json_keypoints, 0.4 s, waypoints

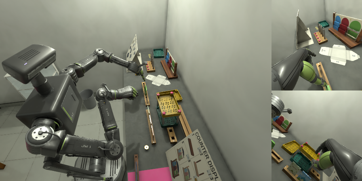R 460 93 284, 52 14 -84, 81 23 54, 13, tips 15 27 125, 15 67 126, 7 43 74, -10 40 66, -21 39 59. L 559 475 142, 38 -3 -92, 1 -100 4, 65, tips 15 8 124, 15 -101 125, 6 -44 74, -10 -40 66, -21 -39 59. Base. Camera 473 -520 925, 0 72 -69, 99 -8 -8
{"right": {"points": [397.3, 76.8, 385.4, 446.6, 89.5, 275.5, 473.0, 97.1, 293.1], "thumb": [15.1, 27.3, 124.5], "index": [14.9, 66.8, 125.7], "middle": [6.6, 43.1, 73.5], "ring": [-9.7, 40.2, 65.7], "little": [-21.2, 38.5, 59.4]}, "left": {"points": [513.7, 478.4, 252.7, 559.8, 432.4, 143.3, 558.6, 517.3, 140.1], "thumb": [14.8, 7.7, 124.0], "index": [15.2, -100.9, 125.1], "middle": [6.0, -43.5, 73.9], "ring": [-10.0, -40.5, 65.6], "little": [-21.1, -38.9, 59.3]}, "base": [0.0, 0.0, 0.000]}

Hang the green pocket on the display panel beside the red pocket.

{"right": {"points": [393.5, 74.2, 386.8, 443.4, 87.3, 277.3, 469.3, 94.6, 294.7], "thumb": [15.1, 27.4, 124.5], "index": [15.0, 66.7, 125.5], "middle": [6.5, 42.6, 72.9], "ring": [-9.8, 40.3, 65.2], "little": [-20.4, 38.6, 58.7]}, "left": {"points": [504.2, 453.4, 246.6, 551.5, 408.7, 137.2, 550.4, 493.6, 135.0], "thumb": [15.0, 7.1, 123.9], "index": [15.3, -101.0, 125.1], "middle": [5.7, -43.6, 73.8], "ring": [-10.0, -40.5, 65.1], "little": [-20.8, -38.8, 59.3]}, "base": [-0.4, -0.3, 0.000]}
